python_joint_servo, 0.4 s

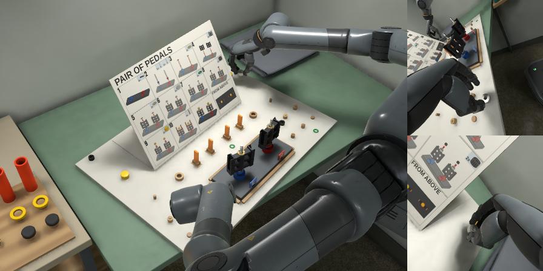R joints 44 48 -47 66 64 -43 3, 717 -327 78, 0 0 -100, 96 29 0, 16, tips 17 30 123, 25 61 124, 6 63 124, -13 42 57. L joints 26 92 -62 133 86 -27 -33, 383 220 73, 0 0 -100, -31 95 0, 33, tips 17 -22 123, 26 -72 125, 6 -72 124, -13 -40 67. Torso joints 720. Base. Camera -31 740 1045, 46 -54 -71, -76 -66 0
right.servo_j([0.765, 0.846, -0.823, 1.147, 1.123, -0.747, 0.057])
right.gripper.move(0.016)
right.move_thumb(0.017, 0.030, 0.123)
right.move_index(0.025, 0.061, 0.124)
right.move_middle(0.006, 0.063, 0.124)
right.move_ring(-0.013, 0.042, 0.057)
left.servo_j([0.446, 1.600, -1.079, 2.322, 1.507, -0.474, -0.575])
left.gripper.move(0.033)
left.move_thumb(0.017, -0.022, 0.123)
left.move_index(0.026, -0.072, 0.125)
left.move_middle(0.006, -0.072, 0.124)
left.move_ring(-0.013, -0.040, 0.067)
torso.move(0.720)
base.move(0.000, 0.000, 0.000)

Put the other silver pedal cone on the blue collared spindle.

right.servo_j([0.698, 0.961, -0.782, 1.317, 1.215, -0.782, -0.045])
right.gripper.move(0.001)
right.move_thumb(0.018, 0.037, 0.121)
right.move_index(0.025, 0.057, 0.123)
right.move_middle(0.006, 0.059, 0.123)
right.move_ring(-0.013, 0.041, 0.058)
left.servo_j([0.477, 1.562, -1.147, 2.280, 1.495, -0.453, -0.589])
left.move_index(0.026, -0.071, 0.125)
left.move_ring(-0.013, -0.040, 0.066)
torso.move(0.719)
